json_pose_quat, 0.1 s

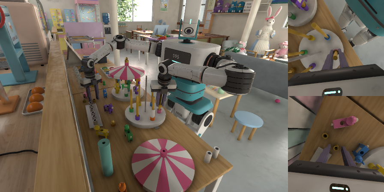R 567 -332 21, 0 0 -100, -97 -24 1, 47. L 299 56 87, -15 -24 -96, -85 53 0, 20. Base. Camera 826 596 549, -53 -70 -48, -81 59 2
{"right": {"position": [0.567, -0.332, 0.021], "rotation": [0.003, 0.786, -0.618, -0.001], "gripper": 0.047}, "left": {"position": [0.299, 0.056, 0.087], "rotation": [0.123, 0.482, -0.865, 0.067], "gripper": 0.020}, "base": [0.000, 0.000, 0.000]}

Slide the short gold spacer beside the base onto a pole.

{"right": {"position": [0.567, -0.333, 0.019]}, "left": {"position": [0.300, 0.056, 0.071], "rotation": [0.122, 0.483, -0.864, 0.068], "gripper": 0.000}}
